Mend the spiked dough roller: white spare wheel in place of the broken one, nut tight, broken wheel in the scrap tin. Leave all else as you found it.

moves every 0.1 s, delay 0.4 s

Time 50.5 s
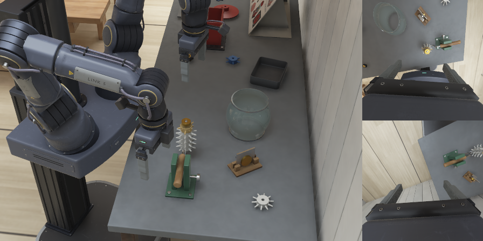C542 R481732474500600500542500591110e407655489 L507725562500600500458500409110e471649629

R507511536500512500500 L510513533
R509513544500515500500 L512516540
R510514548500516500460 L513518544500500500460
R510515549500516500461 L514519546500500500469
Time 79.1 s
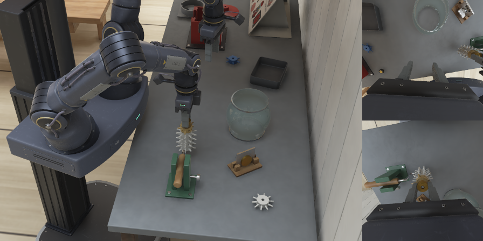C542 R501773557500600500500500600027e463673502 L524747612500600500458500409052e463651644

R499500499500447500500
R499500499499448500500
R499500499499448500500e507515490
R499500499500447500500
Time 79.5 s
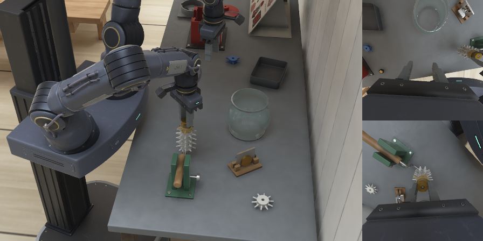C542 R501773557500600500436500577027e465678497 L524747612500600500458500409052e463651644

R499500499500446500500
R499500499499446500500e506515492
R499500499500447500500
R499500499500447500500
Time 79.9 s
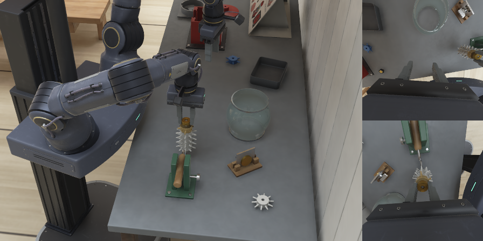C542 R501773557500600500400500500027e469686491 L524747612500600500458500409052e463651644

R499500499500447500500e505515494
R499500499500446500500
R499500499500446500500e505516494
R499500499500446500500
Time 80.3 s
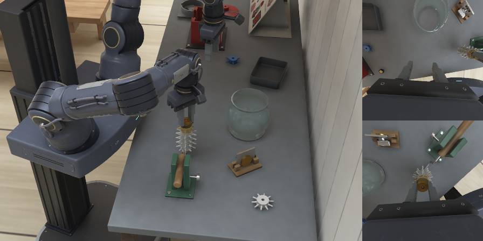C542 R501773557500600500430500429027e471692488 L523747612500600500458500409052e463651644

R499500499500451500500
R499500499500469500500
R499500499500488500500e502507499
hold
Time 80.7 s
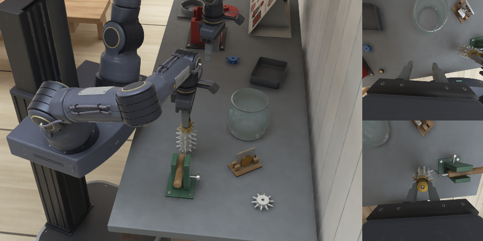C542 R501773557500600500492500400027e472697486 L523747612500600500458500409052e463651644

hold
R499499500500500500500
hold
hold
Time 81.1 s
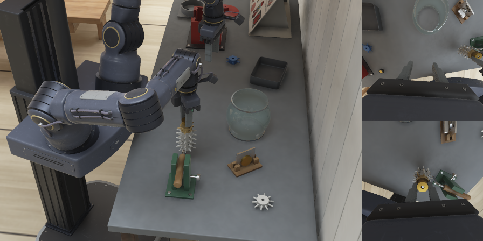C542 R501773557500600500539500408027e473700485 L523747612500600500458500409052e463651644

hold
R499499500500500500500
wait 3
R499499500500501500510
R499500499500503500500
R499500499500508500500
R499500499500526500500
R499500499500544500500e497490503
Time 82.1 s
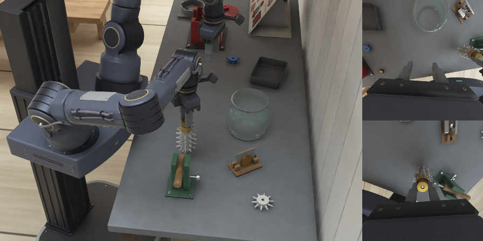C542 R501773557500600500539500408027e473701485 L523747611500600500458500409052e463651644

R498499500500553500500
R499499500500555500500e496487505
R499499500500555500500
R499499500500556500500e496486506
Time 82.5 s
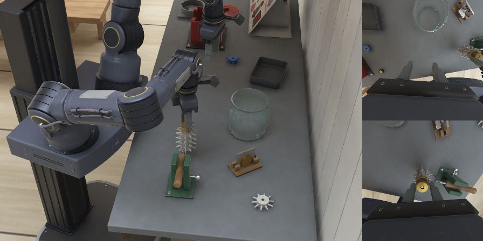C542 R501773557500600500504500400037e472698486 L524747611500600500458500409052e463651644

R499499500500556500500
R498500500500554500500e496487508
R499499500499555500500
R499499500500555500500
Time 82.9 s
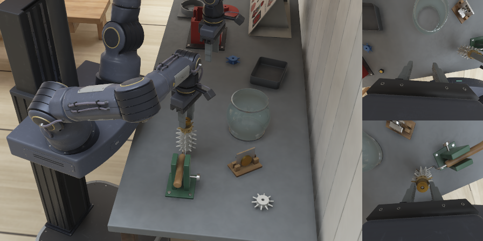C542 R501773557500600500429500430037e471691488 L524747611500600500458500409052e463651644

R499499499500554500500e495486508
R498499499500554500500
R499499500500555500500e495487510
R499499500500555500500
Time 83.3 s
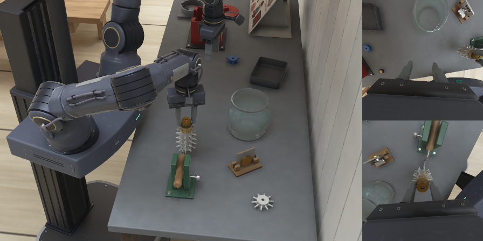C542 R501773557500600500400500493037e469687491 L523747611500600500458500409052e463651644

R499500500500556500500
R499499500500555499500e494487512
R499499500500554500500
R499499499500555500500
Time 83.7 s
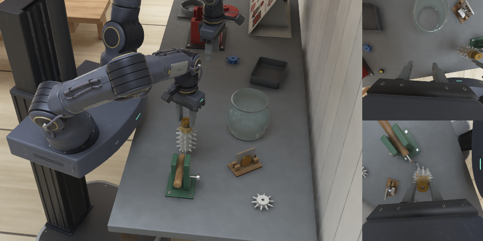C542 R501773557500600500433500574037e466679497 L523747612500600500458500409052e463651644

R499499500500555500500
R498499500500555500500e494489513
R499500500500554500500
R499500499500554500500
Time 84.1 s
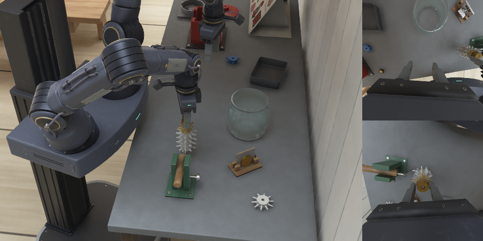C542 R501773557500600500498500600037e464674501 L523747611500600500458500409052e463651644

R499499500500555499500e493490515
R498499500500550499500
R499499499500533500500
R499499499
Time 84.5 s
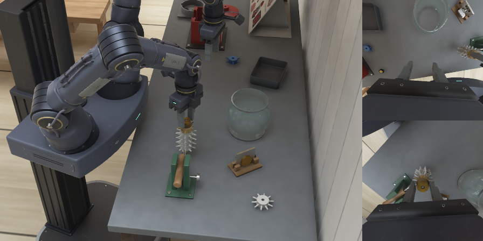C542 R501773557500600500579500562037e460668509 L524747611500600500458500409052e463651644

hold
hold
R499500500500498500477
R499499500500496500500
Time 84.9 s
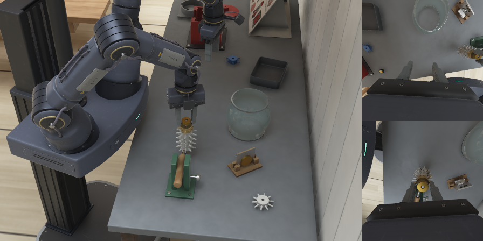C542 R501773557500600500598500517037e459665513 L523747612500600500458500409052e463651644

R499499500500494500500
R499499499500489499500
R499500499500472500500
R499500499500454500500
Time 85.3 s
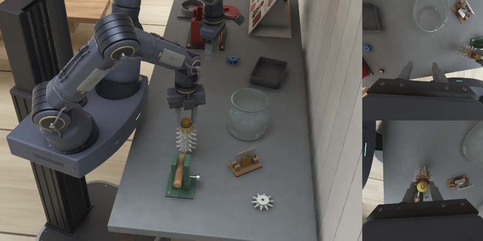C542 R501773557500600500598500520037e459666513 L524747612500600500458500409052e463651644

R499500499500446500500e507512482
R499500499500445500500
R498500499500446500500
R498500499500444500500
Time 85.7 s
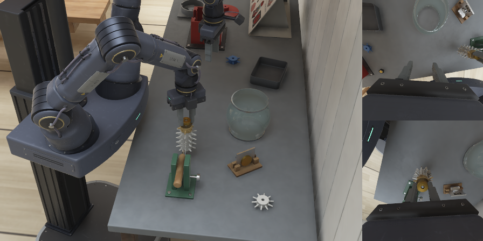C542 R501773557500600500582500557027e460667509 L523747612500600500458500409052e463651644

R498500499500444500500e508515483
R498499499500445500500
R498499499500444500500
R498499499500445500500
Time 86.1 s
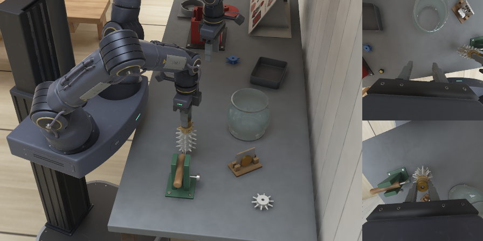C542 R501773557500600500524500597027e462671504 L524747612500600500458500409052e463651644

R498499499500444501500e508517486
R498499499500444501500
R499499499500445500500
R499499499500445500500
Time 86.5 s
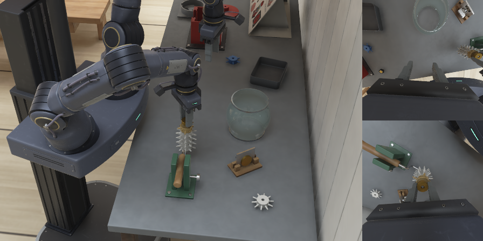C542 R501773557500600500437500578027e466678497 L524747612500600500458500409052e462651644

R499499499500444500500e507518489
R499499499500444500500
R499499499500445500500
R499499499500445500500e505516493
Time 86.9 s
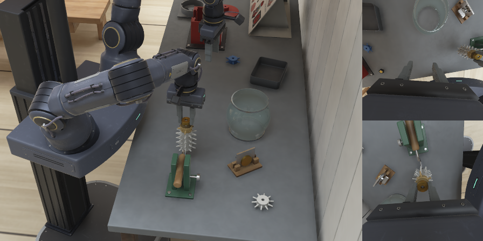C542 R501773557500600500401500516027e468683493 L523747612500600500458500409052e463651644

R499499499500444500500
R499499499500445500500
R499498499500445500500e505516494
R499498499500445500500
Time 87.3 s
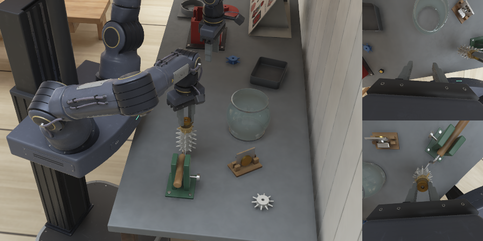C542 R501773557500600500428500430027e471692488 L523747612500600500458500409052e463651644

R499499499500445500500
R499499499500449500500e504513497
R499499499500467500500
R499499500500488500500
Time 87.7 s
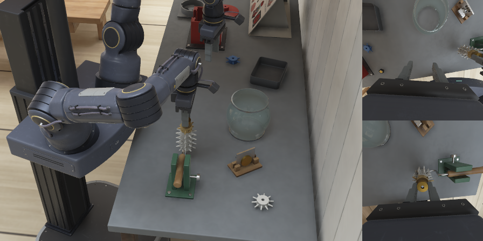C542 R501773557500600500492500400027e472696486 L523747611500600500458500409052e463651644

hold
hold
R499494500
R498488499500501499500 L498500499
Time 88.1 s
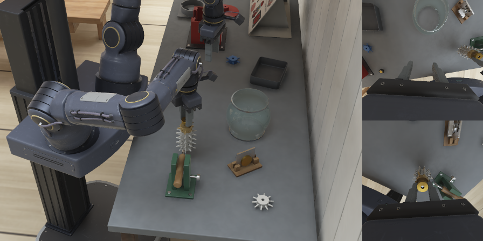C542 R501773557499600500549501413027e473701484 L524747611500600500458500409052e463651644

R497482495500503499500 L496501494
R494479488500506500500 L494502486
R488483473500510500500e478489478 L489505474
R482490460500514500500e468491467 L484508463
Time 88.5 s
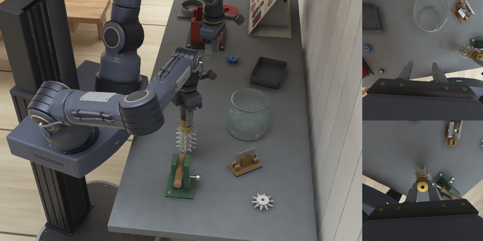C542 R501771557500600500550500413027e473701485 L523747611500600500458500409052e463651644

R478494452500516500500e460491463 L480511454
R477497451500516501500 L479511451
R478499450500516501500 L478512449
R478499451500516500500 L478512450
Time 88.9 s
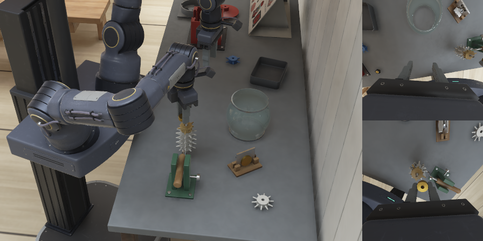C542 R498764549501600500540500408027e467696480 L520749604500600500458500409052e464651643

R478498450499517500500e447492476 L478512450
R478498452499516500500e448495481 L479511451
R480499455500515501500 L480514453
R483499462500513501500 L483517460
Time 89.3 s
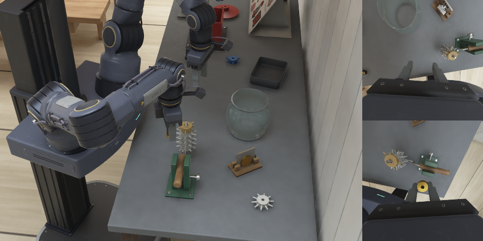C542 R487763525500600500513500401027e442690462 L510755580500600501458500409052e473650631

R487499472499509500500 L489518474
R492499484499505500500 L495518489
R496499493500503500500 L498515498
L499510501
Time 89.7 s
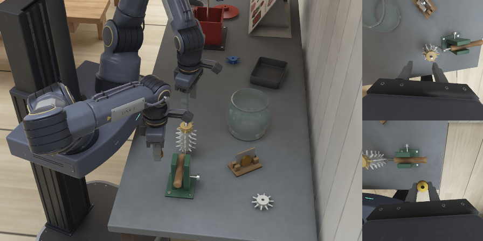C542 R479763505500600500491500400027e420688456 L502762560500600501458501409052e479652615

L500504501
hold
hold
hold
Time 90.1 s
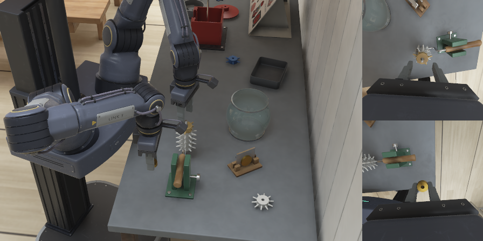C542 R476763501500600500485500401027e415687456 L500768557500600500458500409052e482654609

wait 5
R500499502 L500500502
hold
R500499502
hold
L499499501
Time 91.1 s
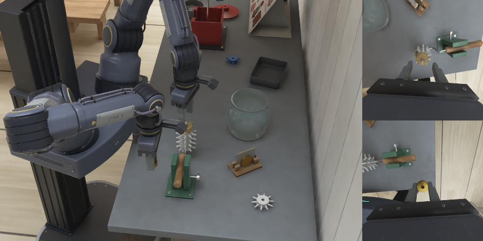C542 R476763501500600500485500401027e415687456 L501768557500600500458500409052e482654609

L499500501
L499504501
L500509502
L500514502
L499518501
L499516501
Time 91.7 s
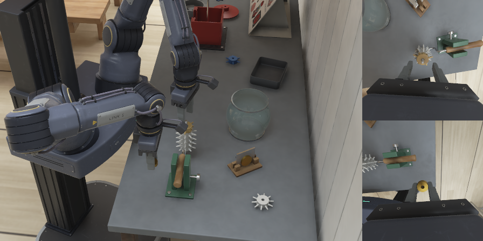C542 R477762501500600500485500401027e415687456 L501769557500600500458500409052e482654608

L500510501
L500504501
hold
hold
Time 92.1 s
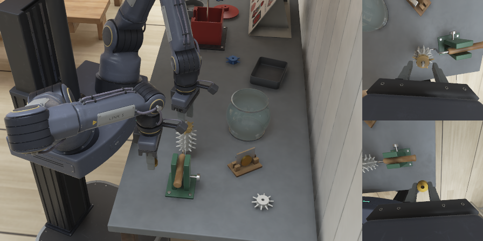C542 R477762501500600500485500401027e415687456 L501775557500600500458500409052e485656604

L499499501500500500468
hold
hold
hold
